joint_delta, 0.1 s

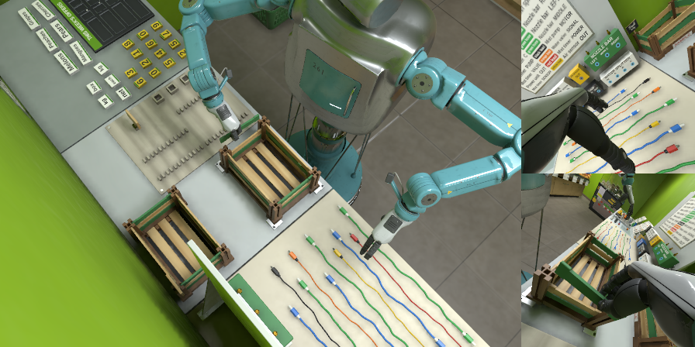R joints 52 55 -56 116 85 -65 -21, 394 -164 173, -6 2 -100, 31 95 0, 1, tips 15 39 124, 24 55 125, 6 55 125. L joints 34 92 -40 127 60 -53 47, 407 389 219, 0 0 -100, -100 0 0, 96, tips 15 12 123, 21 -106 124, 4 -106 125. Torso joints 411. Base. Camera 868 335 1476, -30 -24 -92, -64 77 0

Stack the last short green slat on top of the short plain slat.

R509468492481524479443499t502516494i498492497m499493497 L500500500501500500501500
